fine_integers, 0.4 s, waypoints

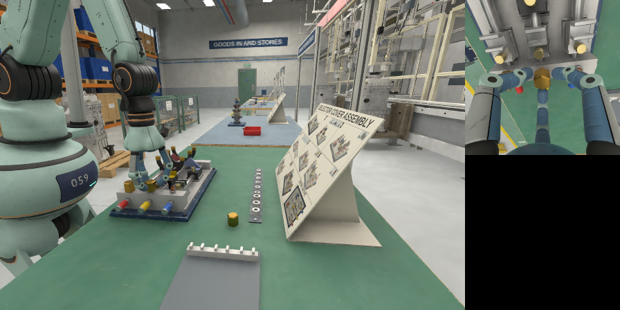R 356 -72 890, 0 0 -100, 79 -61 1, 33, tips 0 -24 146, 21 12 146, -21 13 146. Base. Camera 646 -556 1120, -14 95 -29, 99 14 -2
35626,-7225,89020,28131,13866,43,3267,0,-2427,14622,2064,1248,14611,-2114,1260,14607,0,0,0

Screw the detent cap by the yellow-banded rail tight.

35624,-7221,89028,19984,24196,-57,3296,0,-2437,14621,2071,1259,14606,-2122,1271,14602,-2,5,2
